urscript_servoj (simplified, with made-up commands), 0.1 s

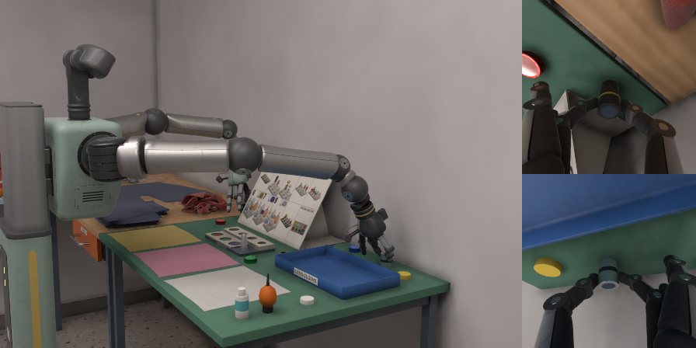R joints 95 33 -124 32 -46 20 22, 802 -504 36, 46 -7 -88, 15 99 0, 24, tips 0 -23 144, 23 84 142, 0 19 146, -23 84 142. L joints 101 21 -117 47 -67 29 -24, 735 232 52, 13 -19 -97, 82 57 0, 28, tips 0 24 145, 23 -89 140, 0 -21 146, -23 -85 142. Torso joints 623. Base. Camera -375 -1784 566, 50 85 -17, 86 -51 0
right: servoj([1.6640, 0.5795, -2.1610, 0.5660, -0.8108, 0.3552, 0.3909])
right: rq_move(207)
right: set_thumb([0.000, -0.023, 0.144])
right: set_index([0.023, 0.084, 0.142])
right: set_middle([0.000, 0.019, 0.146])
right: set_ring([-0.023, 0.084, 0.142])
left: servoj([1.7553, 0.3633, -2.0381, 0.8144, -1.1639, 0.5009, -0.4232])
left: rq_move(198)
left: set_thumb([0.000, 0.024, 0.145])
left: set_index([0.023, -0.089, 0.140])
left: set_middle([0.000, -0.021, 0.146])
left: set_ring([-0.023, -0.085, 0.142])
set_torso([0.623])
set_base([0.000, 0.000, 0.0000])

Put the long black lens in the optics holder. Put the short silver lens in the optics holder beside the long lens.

right: servoj([1.6694, 0.5832, -2.1593, 0.5734, -0.8147, 0.3515, 0.3902])
right: rq_move(236)
right: set_thumb([0.000, -0.011, 0.141])
right: set_index([0.023, 0.081, 0.144])
right: set_middle([0.000, 0.001, 0.139])
right: set_ring([-0.023, 0.081, 0.144])
left: servoj([1.7596, 0.3663, -2.0366, 0.8195, -1.1673, 0.5002, -0.4226])
left: rq_move(228)
left: set_thumb([0.000, 0.012, 0.141])
left: set_middle([0.000, -0.002, 0.140])
left: set_ring([-0.023, -0.080, 0.144])
